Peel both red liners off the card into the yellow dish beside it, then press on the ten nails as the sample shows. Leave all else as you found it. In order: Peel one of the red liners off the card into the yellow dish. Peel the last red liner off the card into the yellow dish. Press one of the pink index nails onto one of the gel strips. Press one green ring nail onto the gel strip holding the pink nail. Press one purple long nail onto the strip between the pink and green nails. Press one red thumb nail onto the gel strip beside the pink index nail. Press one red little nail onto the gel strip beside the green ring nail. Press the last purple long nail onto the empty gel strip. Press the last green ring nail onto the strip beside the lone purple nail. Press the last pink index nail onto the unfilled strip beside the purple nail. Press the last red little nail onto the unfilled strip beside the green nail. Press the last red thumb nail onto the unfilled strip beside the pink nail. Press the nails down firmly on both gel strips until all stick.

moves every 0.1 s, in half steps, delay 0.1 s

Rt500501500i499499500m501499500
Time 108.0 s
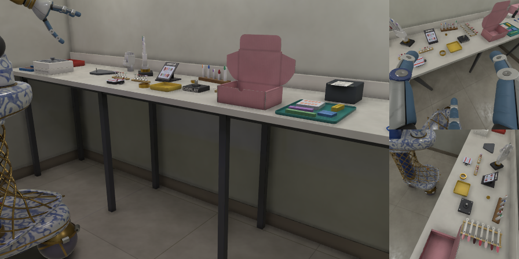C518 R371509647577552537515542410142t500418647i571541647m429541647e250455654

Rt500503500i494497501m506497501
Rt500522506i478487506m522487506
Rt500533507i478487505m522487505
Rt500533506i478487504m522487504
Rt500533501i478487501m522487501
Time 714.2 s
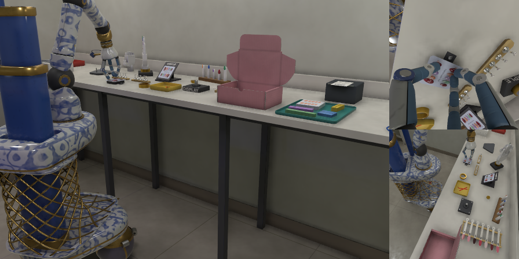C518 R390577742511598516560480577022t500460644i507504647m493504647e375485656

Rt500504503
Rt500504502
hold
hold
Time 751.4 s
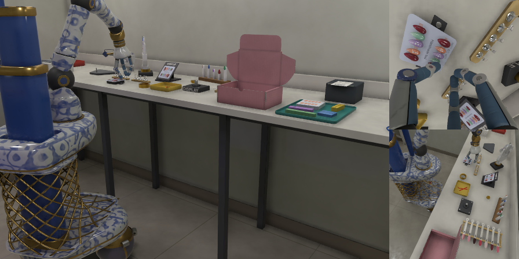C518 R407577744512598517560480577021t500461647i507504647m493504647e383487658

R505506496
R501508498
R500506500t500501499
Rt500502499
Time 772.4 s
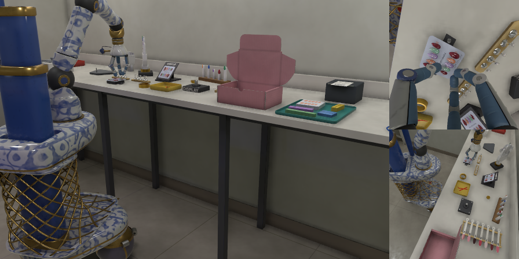C518 R399576743499600501561500579019t500464646i507504647m493504647e388491665

hold
hold
Rt500489500i506503500m494503500
Rt500480501
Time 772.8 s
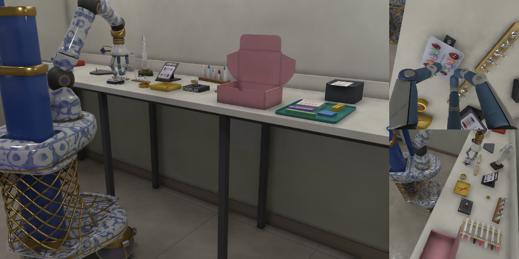C518 R399576743499600500561501579021t500462647i508504647m492505646e388491665

Rt500480501i506503500m494503500
Rt500483499i506503499m494503499
Rt500487499i506504499m494503499
Rt500490499i506504499m494504499
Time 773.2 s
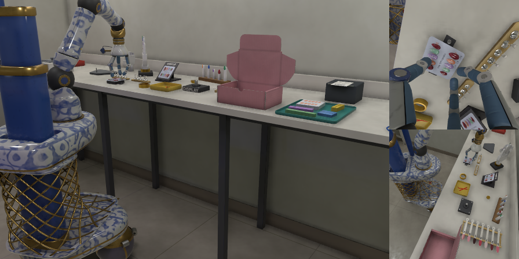C518 R399576743499600500561500579048t500439647i515508646m485508645e388491665

Rt500493500i507504500m492505500
Rt500494500i508505501m491505501
Rt500495500i509505501m491505501
Rt500495500i507504501
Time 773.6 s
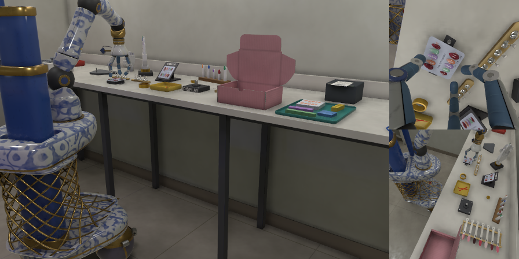C518 R399576743499600500561500579068t500430647i524514646m476514646e388491665

Rt500495500
Rt500495499
Rt500495499
R500504504t500495499
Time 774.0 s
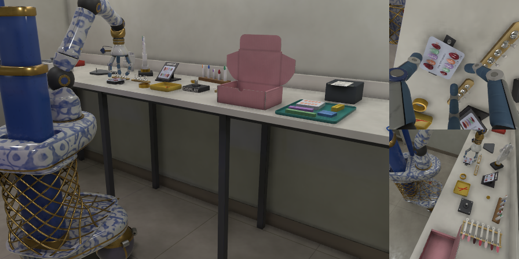C518 R399576743499600500561500579077t500424646i528516647m472516646e388491665

R501508507t500496500
R502510505t500496500
R502508501t500495499
Rt500494498
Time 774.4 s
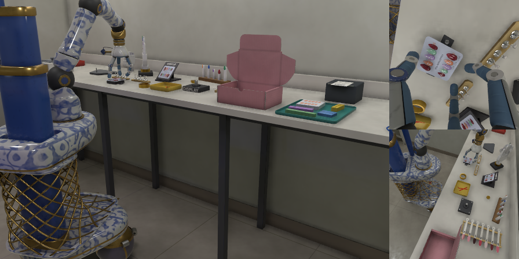C518 R400577744499600500561501579081t500418646i528516647m472516646e388492666

R500502500t500494498
Rt500495498
Rt500495498
Rt500495498
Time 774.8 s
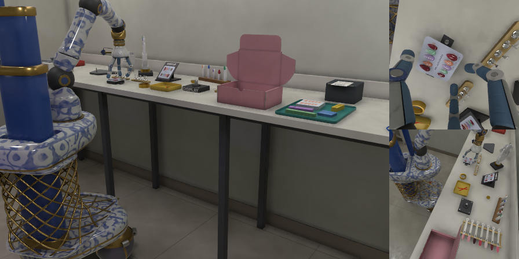C518 R400578744499600500561501579086t500411643i528516647m472516646e389492666

R500502500
R500504500t500496499
R500508500t500496498
R500508500t500496498
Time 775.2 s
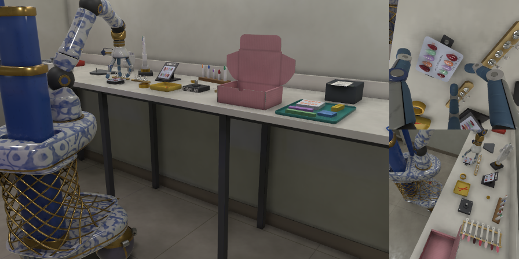C518 R400579744499600500561501579089t500406641i528516647m472516646e389492667

R500508500t500498499
R500510500
R500510500
R500508500
